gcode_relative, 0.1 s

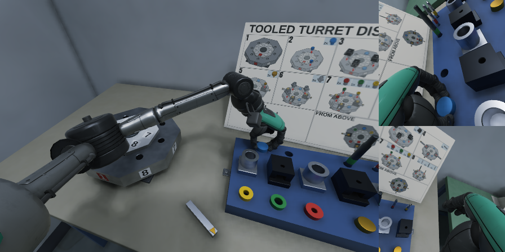R 372 -401 307, 0 1 -100, 90 -43 0, 96, tips 15 -12 123, 21 106 124, 4 106 125, -13 107 122, -28 104 102. L 530 -75 16, 1 0 -100, -26 97 0, 27, tips 15 -24 124, 24 -65 125, 6 -66 125, -10 -40 64, -21 -39 58. Base. Head 17 32. Camera 153 26 384, 72 25 -65, 29 -96 -5

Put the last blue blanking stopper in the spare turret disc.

T2 G91 G1 X0.0 Y0.1 Z8.9 A0.0 B0.0 C0.0 S11.0
T2 M100 (index) -0.1 1.0 -0.1
T2 M100 (ring) 0.0 0.0 -1.1
